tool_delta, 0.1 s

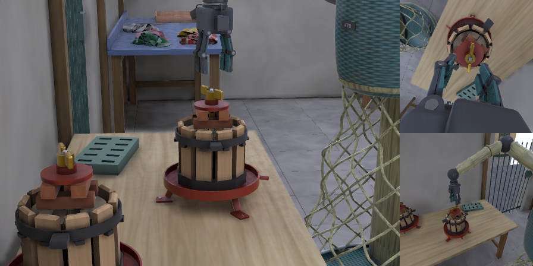R 36 275 1501, -1 100 0, -91 -1 -42, 56. Base. Camera 1363, 0 29 96, 100 0 0

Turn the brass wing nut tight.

R491485461500500500532 B500500500
